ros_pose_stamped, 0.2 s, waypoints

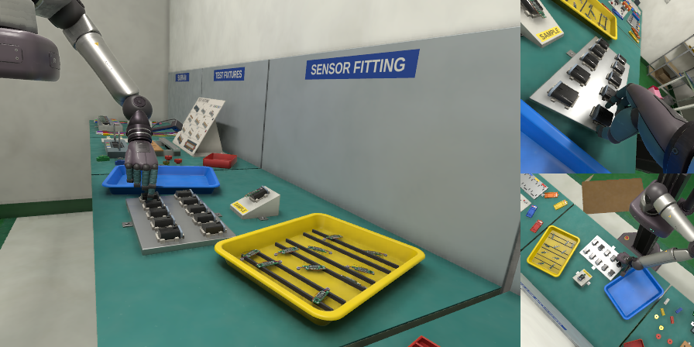R 338 39 830, 0 0 -100, -4 -100 0, 25, tips 15 19 124, 15 74 126, 7 44 67, -10 42 59, -22 41 53. Base. Camera 208 -797 1096, 46 86 -23, 89 -46 7
pose: {position: {x: 0.3381, y: 0.0394, z: 0.8304}, orientation: {x: 1.000, y: -0.018, z: -0.002, w: 0.001}}
gripper: {position: 0.0245}
thumb: {thumb_x: 0.0153, thumb_y: 0.0195, thumb_z: 0.1245}
index: {index_x: 0.0149, index_y: 0.0742, index_z: 0.1258}
middle: {middle_x: 0.0065, middle_y: 0.0438, middle_z: 0.0668}
ring: {ring_x: -0.0099, ring_y: 0.0416, ring_z: 0.0589}
little: {little_x: -0.0220, little_y: 0.0407, little_z: 0.0534}
base: {forward: 0.0000, left: 0.0000, turn_left: 0.000}

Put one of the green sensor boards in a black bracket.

pose: {position: {x: 0.3381, y: 0.0396, z: 0.8319}, orientation: {x: 1.000, y: -0.018, z: -0.002, w: 0.001}}
gripper: {position: 0.0244}
thumb: {thumb_x: 0.0154, thumb_y: 0.0194, thumb_z: 0.1245}
index: {index_x: 0.0149, index_y: 0.0740, index_z: 0.1257}
middle: {middle_x: 0.0065, middle_y: 0.0438, middle_z: 0.0728}
ring: {ring_x: -0.0099, ring_y: 0.0416, ring_z: 0.0629}
little: {little_x: -0.0220, little_y: 0.0407, little_z: 0.0564}
